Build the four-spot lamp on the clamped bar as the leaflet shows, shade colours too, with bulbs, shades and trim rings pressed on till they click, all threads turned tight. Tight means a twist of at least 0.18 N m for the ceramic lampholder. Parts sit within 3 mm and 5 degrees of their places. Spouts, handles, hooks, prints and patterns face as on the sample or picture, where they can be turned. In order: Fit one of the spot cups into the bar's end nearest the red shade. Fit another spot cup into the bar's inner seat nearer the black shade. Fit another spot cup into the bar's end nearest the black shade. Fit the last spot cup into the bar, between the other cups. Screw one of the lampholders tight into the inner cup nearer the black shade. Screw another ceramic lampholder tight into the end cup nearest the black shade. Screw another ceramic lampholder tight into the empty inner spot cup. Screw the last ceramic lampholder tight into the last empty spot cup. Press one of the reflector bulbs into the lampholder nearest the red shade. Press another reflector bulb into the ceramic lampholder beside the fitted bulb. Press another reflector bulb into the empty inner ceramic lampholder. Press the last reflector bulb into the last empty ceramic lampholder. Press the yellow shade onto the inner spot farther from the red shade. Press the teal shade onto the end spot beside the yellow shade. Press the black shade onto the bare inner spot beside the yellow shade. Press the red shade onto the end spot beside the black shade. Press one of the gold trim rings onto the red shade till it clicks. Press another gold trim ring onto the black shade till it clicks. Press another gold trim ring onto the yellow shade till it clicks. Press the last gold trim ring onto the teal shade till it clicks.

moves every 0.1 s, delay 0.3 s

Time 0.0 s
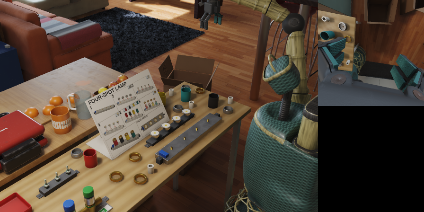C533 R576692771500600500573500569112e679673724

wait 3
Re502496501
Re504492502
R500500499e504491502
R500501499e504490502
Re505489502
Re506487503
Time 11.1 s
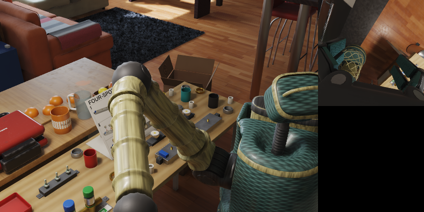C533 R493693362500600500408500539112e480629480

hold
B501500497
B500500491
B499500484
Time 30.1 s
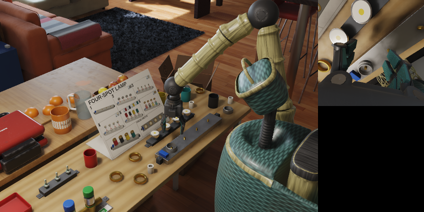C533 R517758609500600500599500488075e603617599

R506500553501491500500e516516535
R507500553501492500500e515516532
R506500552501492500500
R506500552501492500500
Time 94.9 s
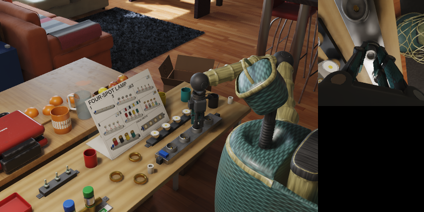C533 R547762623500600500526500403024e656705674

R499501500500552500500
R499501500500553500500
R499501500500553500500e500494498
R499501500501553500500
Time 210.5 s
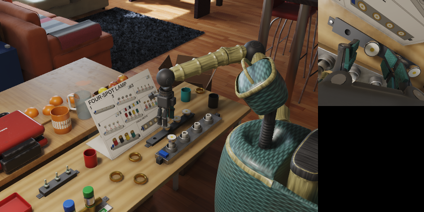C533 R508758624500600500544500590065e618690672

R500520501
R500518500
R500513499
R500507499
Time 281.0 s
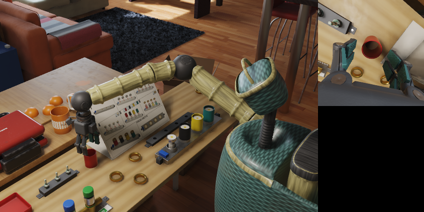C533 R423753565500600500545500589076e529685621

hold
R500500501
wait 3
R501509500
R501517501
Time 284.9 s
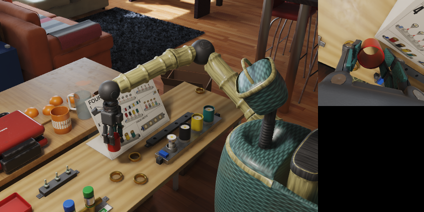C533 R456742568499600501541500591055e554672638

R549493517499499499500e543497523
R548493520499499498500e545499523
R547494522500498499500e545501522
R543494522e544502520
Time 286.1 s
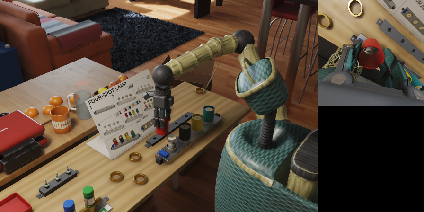C533 R505735588500600500536500593055e600672661

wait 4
R499499499
hold
hold
hold
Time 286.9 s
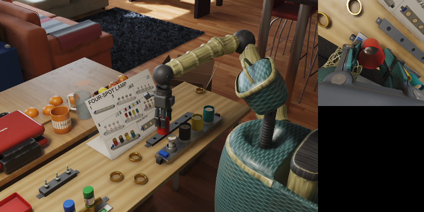C533 R505735588500600500536500593055e601672661

R509502496
R517503493
R521504491e511502503
R520505492
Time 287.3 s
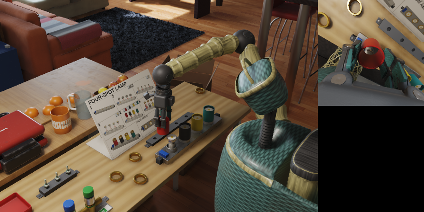C533 R505735588500600500536500593055e601672661

R513508495
R507509497
R502511498
R500514499
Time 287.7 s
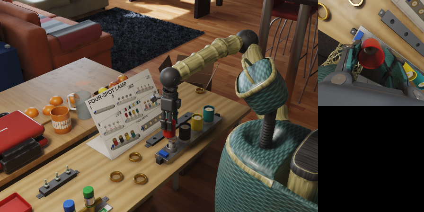C533 R514738585500600500536500593055e606672662

R500519499e495509504
R500523500e494512505
R500522500e495510504
R500518500e496507503
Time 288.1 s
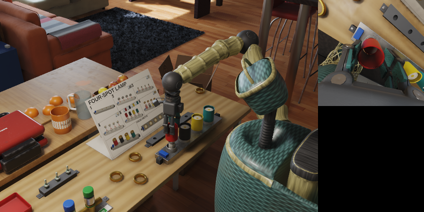C533 R515743584500600500537500593055e605674663

R500514499
R500512499
R500512499
R500511500
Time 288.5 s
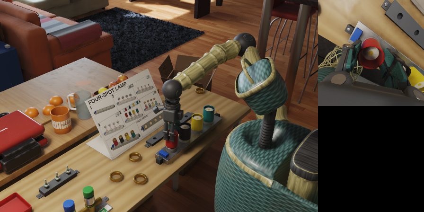C533 R515752584500600500536500593055e602678665

R500511499
hold
hold
R500506499
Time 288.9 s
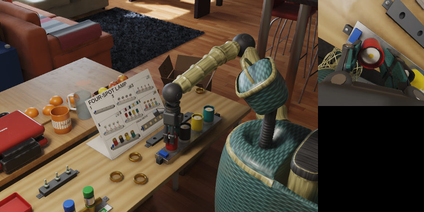C533 R515755584500600501537499593055e602678665

R500502499e500505502
R501500499
R500499499
hold
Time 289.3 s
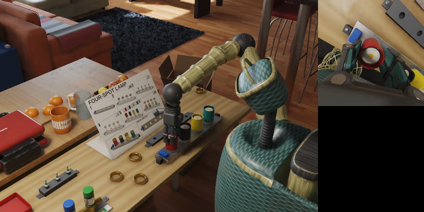C533 R515755584500600501537499593055e602678665

R500498499
R501498500
R500498499
R500499499
R501500500
R501501500
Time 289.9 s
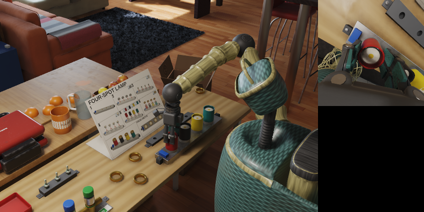C533 R515755584500600501537499593055e602678665

R500501499
hold
hold
R500502499499500500516
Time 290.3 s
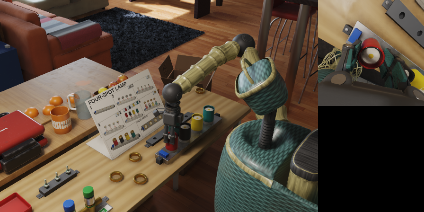C533 R515755584500600501537499593055e602678665

hold
R500501500
hold
R500493500
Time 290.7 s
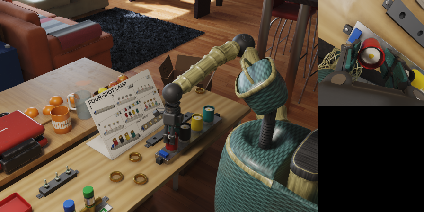C533 R515755584500600500537500593071e602678665

R500483499
R499472498e504490496
R497466496500499500500e501489494
R491472489500497499505e491487491
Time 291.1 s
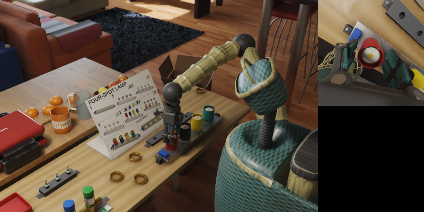C533 R515752584500600500537500593071e603677664

R484485479500496499500e476488487
R476500470500496500500e462491485
R471513464500495500500e452495483
R469519461500494500500e447498480
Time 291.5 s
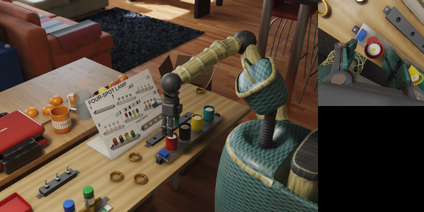C533 R511741580500600500533500594076e599672661

R469521460500494500500e447501478
R469521460500494501500e448503477
R468522459500493501500e448505475
R469523461500493501500e450508474
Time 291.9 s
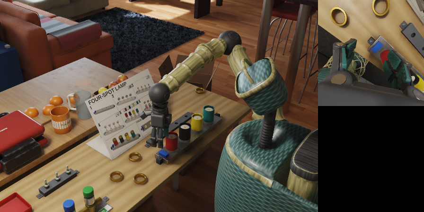C533 R499747563501600501525499597076e577670652

R472524463499494501500e456510476
R477524470499495501500e463511479
R483523478500496501500e472511485
R490520487500497501500
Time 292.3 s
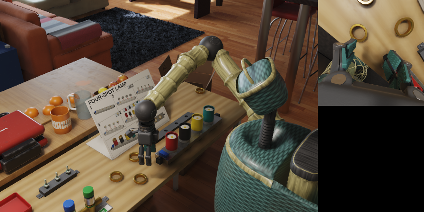C533 R486757546501600501516499599076e556673640

R495514494
R499508498
hold
R500501500
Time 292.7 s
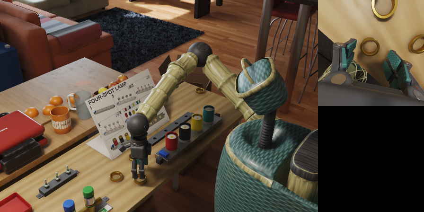C533 R481766540500600501512499599076e547677635

hold
hold
R499510499
R499519499e493511501
R499520499
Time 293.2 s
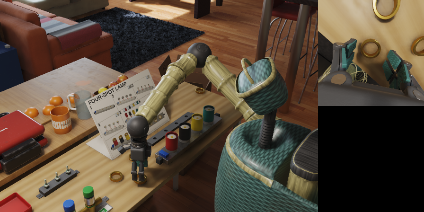C533 R481767540500600501512499599076e546677635

R500516500
R500508500
R500502499
hold
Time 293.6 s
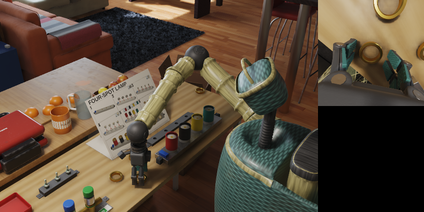C533 R480774539500600500512500599076e544681635

R500499500500500500460
R500500500500500500460
R500500500500500500460
R500500500500500500460
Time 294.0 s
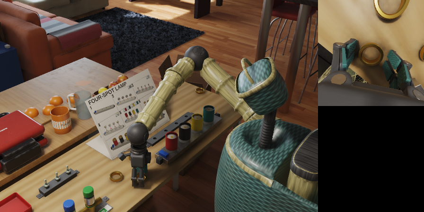C533 R480775539500600501512499599074e544681635

R500500500500500500490
R500500500500500500490
R500500499500500500490
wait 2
R500500500
hold
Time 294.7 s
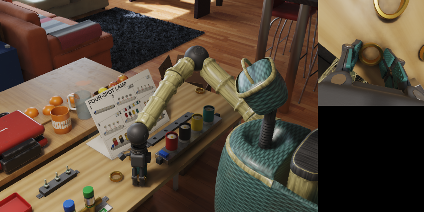C533 R480775539500600500512500599056e543681635

hold
R500490500
R500478501e507493502
R501466502e511489503
R502459504e515485503
R505455509e521482506
R509456515e526483510
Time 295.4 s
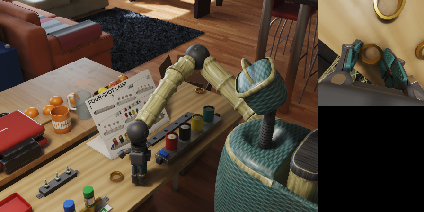C533 R480768540500600500512500599056e546678635

R513464525e531488516
R517474533e535494522
R521485539500500499500e538500526
R523493542e540505528
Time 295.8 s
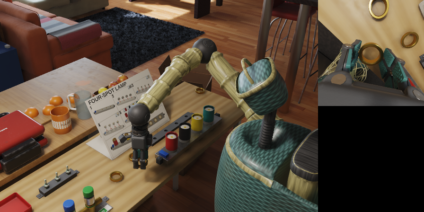C533 R483750545499600500511500599056e558671640

R523497544e541508528
R523497544e542508526
R522497540e540508522
R520497536e536508518
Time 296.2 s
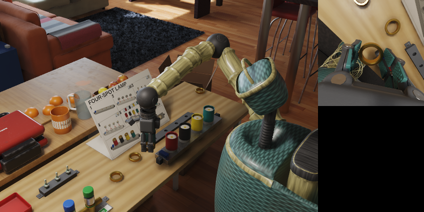C533 R493744565500600500511500599056e575673652

R516498530e530507514
R512498523e522506510
R508499515
R505499509
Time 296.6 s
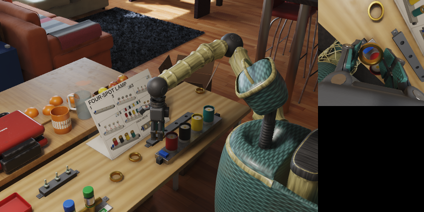C533 R501743579500600500511500599056e591676661

R502500504
hold
R499500499
hold
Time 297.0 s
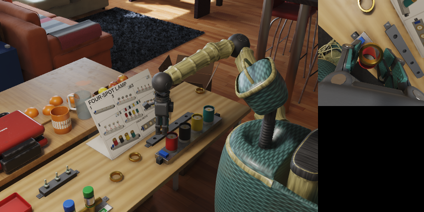C533 R504742586500600500511500599056e596677663

R501499499
R509501499
R517503498
R521505497
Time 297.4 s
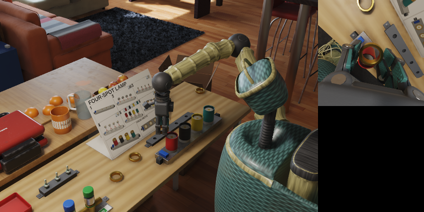C533 R504742585500600500511500599056e596677663

R521506496e513505505
R514507497
R507509499
R503510499
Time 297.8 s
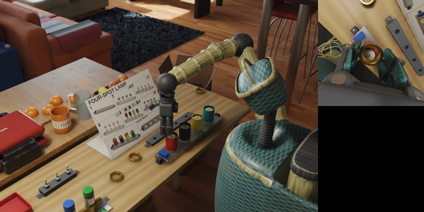C533 R512744585500600501511499599056e602678665

R501510499
R500506500
hold
hold
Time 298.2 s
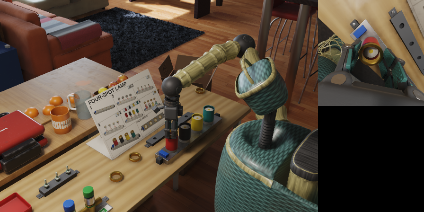C533 R515748584500600500511500599056e602680666

R499501499500500500510
hold
hold
hold
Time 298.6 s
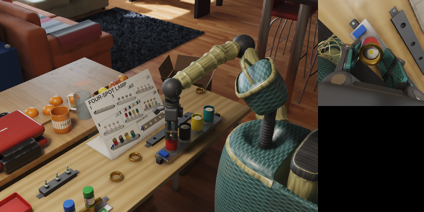C533 R515749584500600500511499599056e602680666

R500498500
R500492500
R500487500
R500490499e502499501
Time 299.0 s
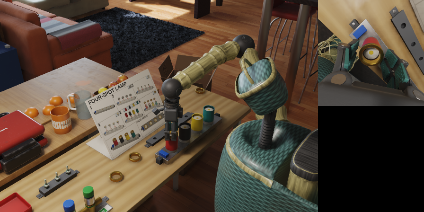C533 R515749584500600500511500599066e602680665

hold
hold
R500500500500500500476
hold
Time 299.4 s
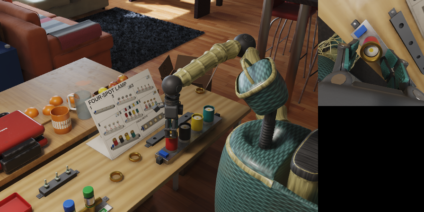C533 R515745584500600500511500599066e603679665

hold
hold
R500501499
R500504499
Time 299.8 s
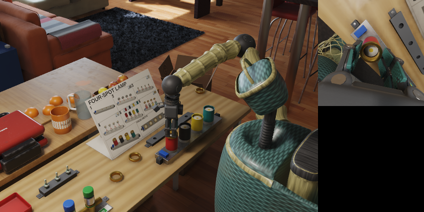C533 R515745584500600500511500599042e603679665

R500508500
R500511500
R500515500
R500517500
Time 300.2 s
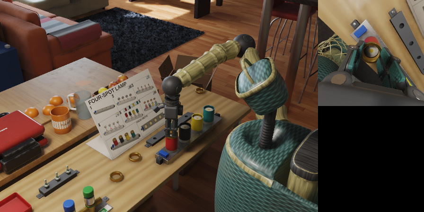C533 R515746584500600500511500599042e603679665

R500518500
R500519500
hold
hold
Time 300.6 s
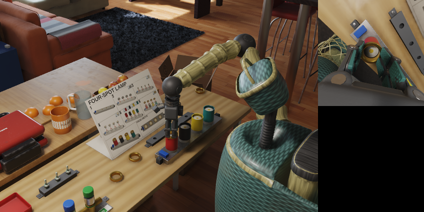C533 R515747584500600501511499599043e603678665

R500513501
R500507501e499507503
R500502500
R500497500499500500526
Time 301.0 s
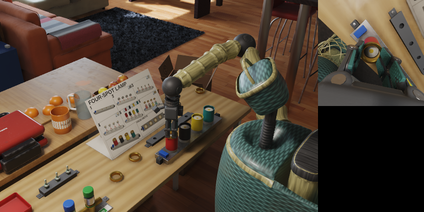C533 R515747584500600501511499599043e603678665

R500496500
hold
hold
hold
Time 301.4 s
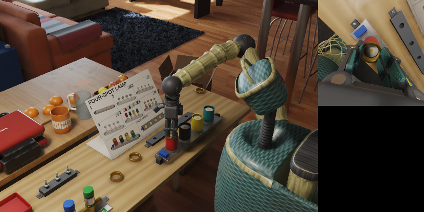C533 R515746584500600500511500599060e603679665

R500506499
R500512499500500500491
R500509500
R500503500
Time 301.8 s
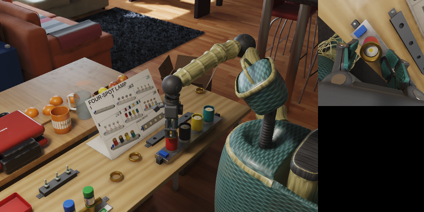C533 R515746584500600500511500599068e603679665

hold
R499500499500500500460
R499500500500500500460
R499500499500500500490
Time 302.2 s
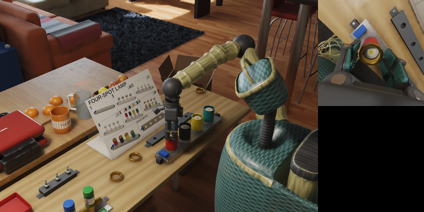C533 R515749584500600500511500599059e603680666

R499501499500500500490
R499501499500500500490
hold
hold
hold
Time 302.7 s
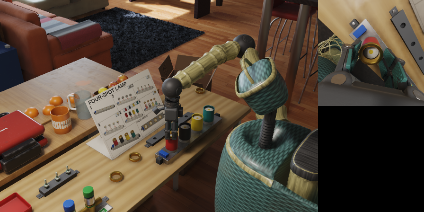C533 R515749584500600500511500599056e602679666

hold
R499499499
R499498499
hold
hold
R499499499
R499500499
R499501499
hold
hold
R499501499500500500515
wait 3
R500494500e501501501
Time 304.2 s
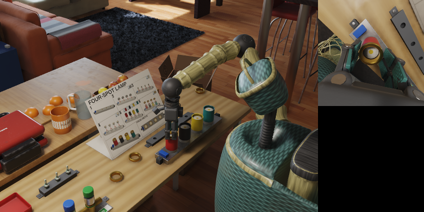C533 R515749584500600500511500599069e602679665

R499483499e502497499
R495478496500500500505
R487479490
R475488484e473489488
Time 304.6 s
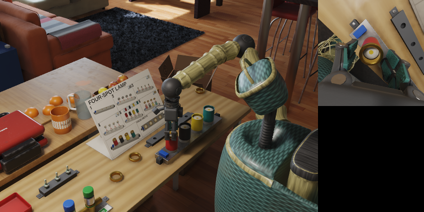C533 R515747584500600500512500599071e603679665

R466501478e460494486
R461512475e453497484
R460516473e451499482
R460518472e451502480
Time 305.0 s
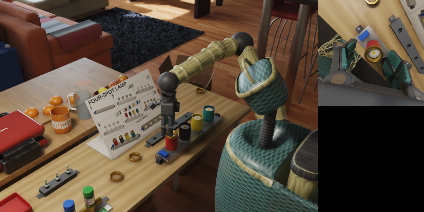C533 R507740579500600500511500599076e592674660

R459519472e452504479
R458519472e453505477
R459519472e454507476
R459518472e456508475
